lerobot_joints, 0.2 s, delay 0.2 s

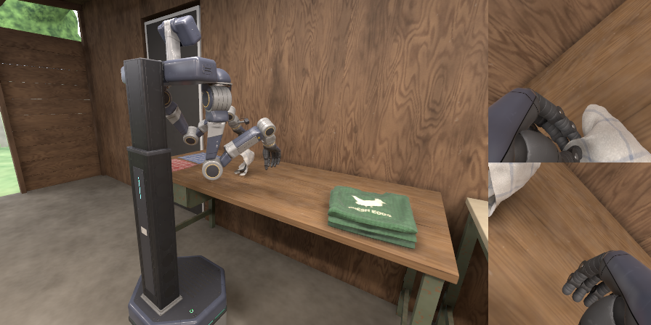R joints 108 -1 -63 125 31 -102 -48, 340 -319 923, 0 0 -100, 97 26 0, 40, tips 15 19 124, 21 74 125, 4 74 125, -13 75 122, -28 77 110. L joints -6 45 -57 95 5 -102 61, 462 -65 965, 0 0 -100, -100 0 0, 0, tips 16 -42 122, 21 -57 125, 5 -56 124, -12 -52 121, -28 -54 110. Torso joints 625. Base. Camera -634 -905 1243, 77 58 -26, 61 -79 2
{"right_j1.pos": 107.8, "right_j2.pos": -0.8, "right_j3.pos": -62.5, "right_j4.pos": 124.5, "right_j5.pos": 31.4, "right_j6.pos": -101.8, "right_j7.pos": -47.6, "right_grip.pos": 42, "right_thumb_x.pos": 15.0, "right_thumb_y.pos": 19.3, "right_thumb_z.pos": 124.3, "right_index_x.pos": 21.1, "right_index_y.pos": 74.5, "right_index_z.pos": 125.4, "right_middle_x.pos": 4.0, "right_middle_y.pos": 74.3, "right_middle_z.pos": 125.1, "right_ring_x.pos": -12.6, "right_ring_y.pos": 75.2, "right_ring_z.pos": 121.9, "right_little_x.pos": -27.8, "right_little_y.pos": 77.1, "right_little_z.pos": 109.6, "left_j1.pos": -5.5, "left_j2.pos": 45.0, "left_j3.pos": -56.6, "left_j4.pos": 94.7, "left_j5.pos": 4.9, "left_j6.pos": -101.6, "left_j7.pos": 61.3, "left_grip.pos": 0, "left_thumb_x.pos": 15.6, "left_thumb_y.pos": -42.4, "left_thumb_z.pos": 122.4, "left_index_x.pos": 21.1, "left_index_y.pos": -57.0, "left_index_z.pos": 125.0, "left_middle_x.pos": 4.6, "left_middle_y.pos": -55.8, "left_middle_z.pos": 124.4, "left_ring_x.pos": -12.3, "left_ring_y.pos": -52.4, "left_ring_z.pos": 121.3, "left_little_x.pos": -27.5, "left_little_y.pos": -53.7, "left_little_z.pos": 109.6, "t1.pos": 625.2, "forward.pos": 0.0, "left.pos": 0.0, "turn_left.pos": 0.0}

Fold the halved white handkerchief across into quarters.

{"right_j1.pos": 107.8, "right_j2.pos": -0.8, "right_j3.pos": -62.6, "right_j4.pos": 124.6, "right_j5.pos": 31.4, "right_j6.pos": -101.8, "right_j7.pos": -47.5, "right_grip.pos": 42, "right_thumb_x.pos": 15.1, "right_thumb_y.pos": 19.6, "right_thumb_z.pos": 124.3, "right_index_x.pos": 21.0, "right_index_y.pos": 74.7, "right_index_z.pos": 125.3, "right_middle_x.pos": 4.0, "right_middle_y.pos": 74.7, "right_middle_z.pos": 125.2, "right_ring_x.pos": -12.6, "right_ring_y.pos": 75.4, "right_ring_z.pos": 121.8, "right_little_x.pos": -27.8, "right_little_y.pos": 77.3, "right_little_z.pos": 109.6, "left_j1.pos": -10.3, "left_j2.pos": 44.7, "left_j3.pos": -56.9, "left_j4.pos": 88.4, "left_j5.pos": 3.3, "left_j6.pos": -97.7, "left_j7.pos": 64.7, "left_grip.pos": 0, "left_thumb_x.pos": 16.4, "left_thumb_y.pos": -47.3, "left_thumb_z.pos": 120.4, "left_index_x.pos": 20.7, "left_index_y.pos": -51.9, "left_index_z.pos": 123.2, "left_middle_x.pos": 4.6, "left_middle_y.pos": -54.1, "left_middle_z.pos": 123.7, "left_ring_x.pos": -12.4, "left_ring_y.pos": -52.6, "left_ring_z.pos": 121.3, "left_little_x.pos": -27.5, "left_little_y.pos": -53.7, "left_little_z.pos": 109.6, "t1.pos": 625.2, "forward.pos": -0.1, "left.pos": 0.0, "turn_left.pos": 0.0}
